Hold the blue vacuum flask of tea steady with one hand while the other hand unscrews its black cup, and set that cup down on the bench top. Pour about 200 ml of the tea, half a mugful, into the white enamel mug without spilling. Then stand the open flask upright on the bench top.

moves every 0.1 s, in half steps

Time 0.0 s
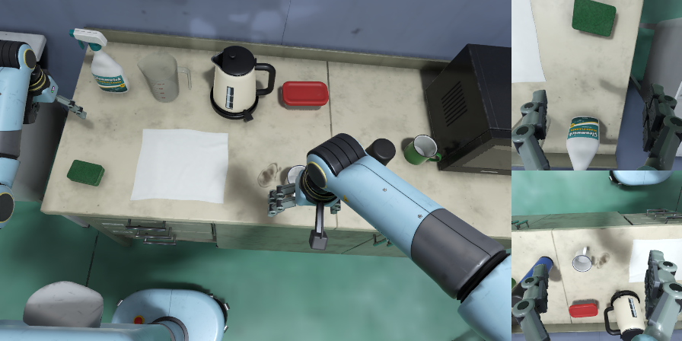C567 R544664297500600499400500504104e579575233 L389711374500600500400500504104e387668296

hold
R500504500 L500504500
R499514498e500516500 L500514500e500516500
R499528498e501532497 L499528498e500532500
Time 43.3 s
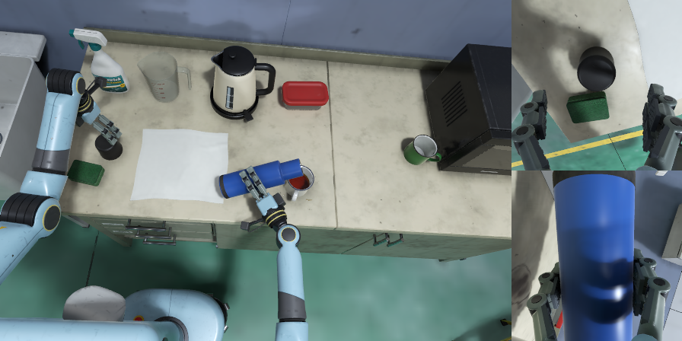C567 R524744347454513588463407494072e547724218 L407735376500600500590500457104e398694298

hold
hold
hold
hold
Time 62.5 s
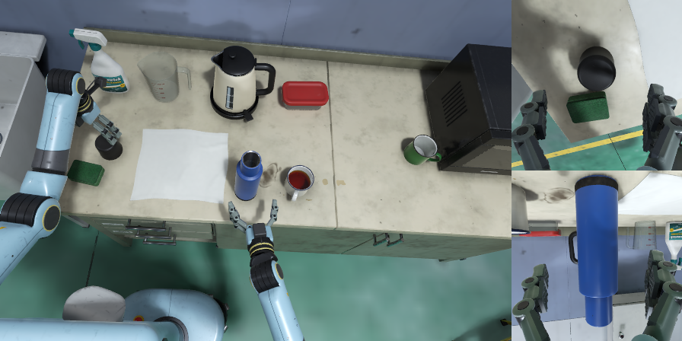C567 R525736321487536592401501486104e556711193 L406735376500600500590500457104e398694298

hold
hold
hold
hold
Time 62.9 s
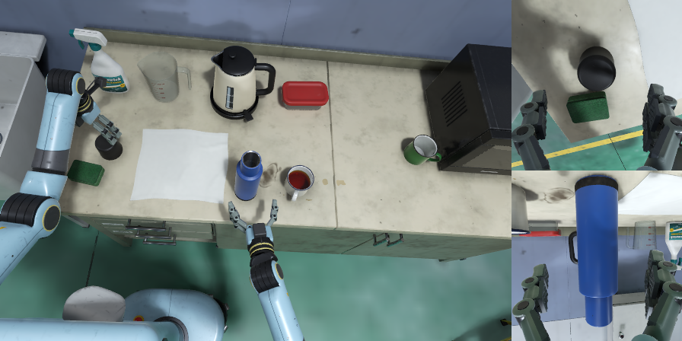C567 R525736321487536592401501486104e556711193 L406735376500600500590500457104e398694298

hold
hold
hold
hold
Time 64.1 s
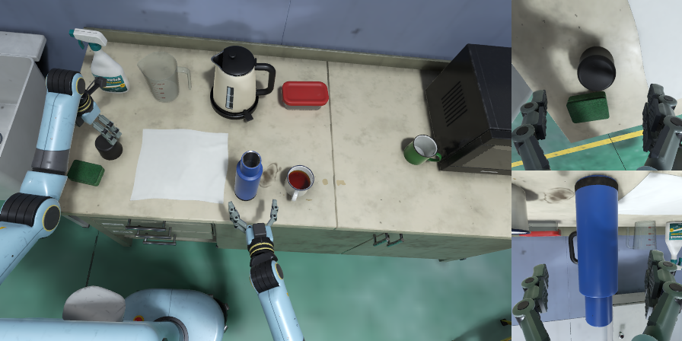C567 R525736321487536592401501486104e556711193 L406735376500600500590500457104e398694298

hold
hold
hold
hold
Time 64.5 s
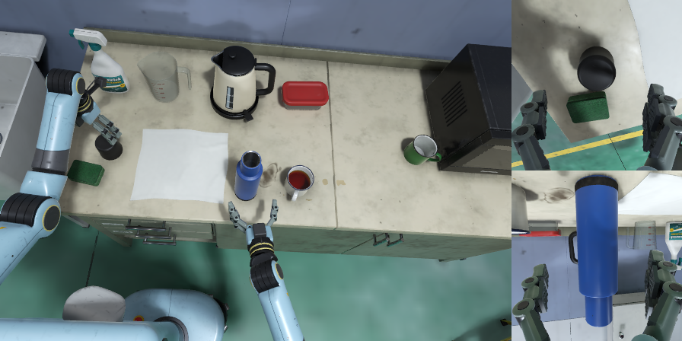C567 R525736321487536592401501486104e556711193 L406735376500600500590500457104e398694298

hold
hold
hold
hold
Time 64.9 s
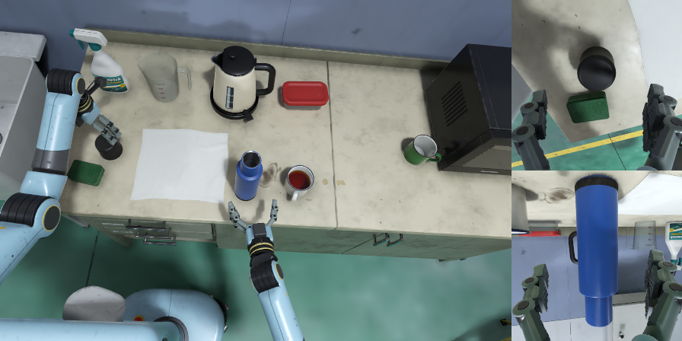C567 R525736321487536592401501486104e556711193 L406735376500600500590500457104e398694298

hold
hold
hold
hold
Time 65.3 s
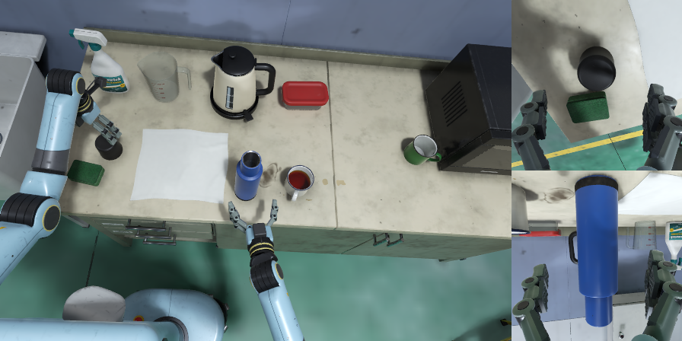C567 R525736321487536592401501486104e556711193 L406735376500600500590500457104e398694298

hold
hold
hold
hold
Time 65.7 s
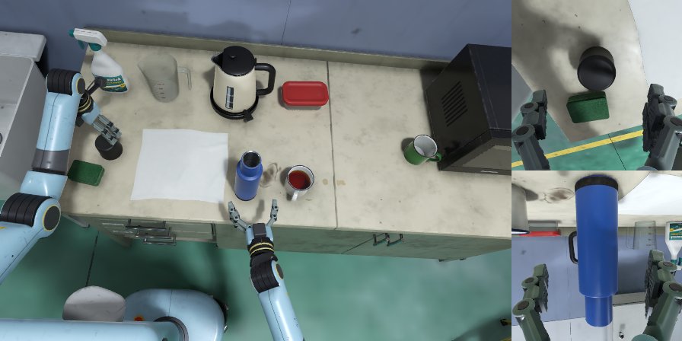C567 R525736321487536592401501486104e556711193 L406735376500600500590500457104e398694298

hold
hold
hold
hold
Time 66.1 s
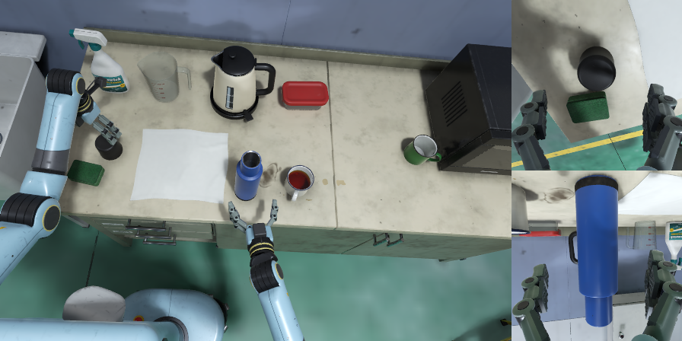C567 R525736321487536592401501486104e556711193 L406735376500600500590500457104e398694298

hold
hold
hold
hold
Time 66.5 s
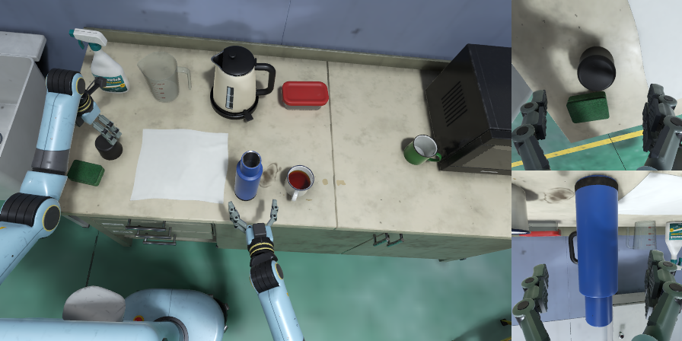C567 R525736321487536592401501486104e556711193 L406735376500600500590500457104e398694298

hold
hold
hold
hold
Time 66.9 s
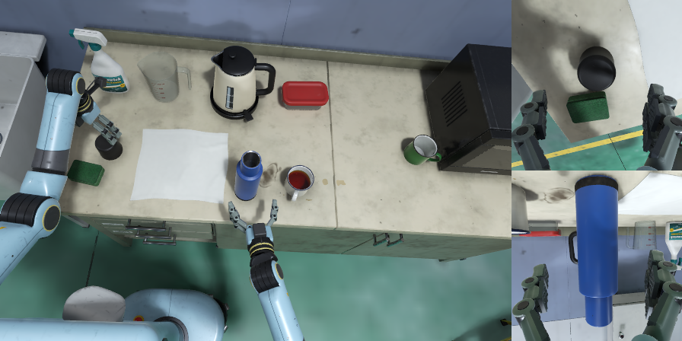C567 R525736321487536592401501486104e556711193 L406735376500600500590500457104e398694298

hold
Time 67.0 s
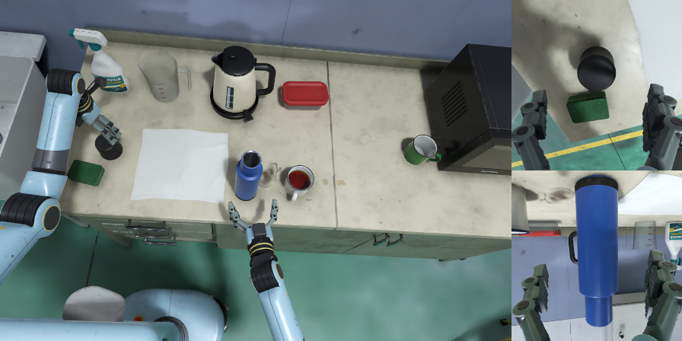C567 R525736321487536592401501486104e556711193 L406735376500600500590500457104e398694298

hold
hold
hold
hold
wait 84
done
